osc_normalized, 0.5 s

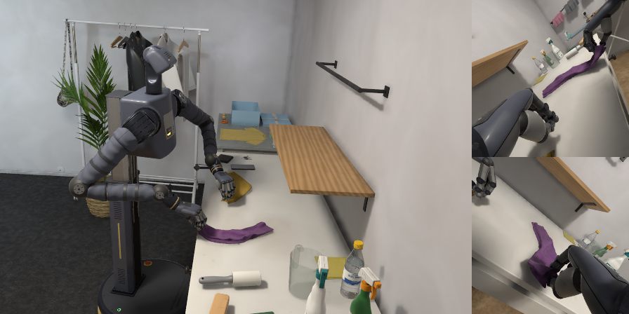R 321 -236 155, 30 5 -95, 94 16 31, 1, tips 11 44 121, 16 59 125, 4 60 125, -13 53 122, -28 56 109. L 381 57 158, 27 -29 -92, -62 68 -39, 0, tips 11 -42 121, 22 -46 124, 3 -51 126, -13 -51 122, -27 -53 109. Base. Camera 683 -1699 1042, -14 93 -35, 98 17 6

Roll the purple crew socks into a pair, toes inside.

[0.073, 0.017, 0.019, -0.093, 0.488, -0.007, 1.00, 0.000, 0.000, 0.000, 0.000, 0.000, 0.000, 0.000, 0.000, 0.000, 0.000, 0.000, 0.000, 0.000, 0.000, 0.000, 0.000, 0.000, 0.000, 0.000, 0.000, 0.000, 1.00, 0.000, 0.000, 0.000, 0.000, 0.000, 0.000, 0.000, 0.000, 0.000, 0.000, 0.000, 0.000, 0.000, 0.000, 0.000, 0.000, 0.000, 0.000]
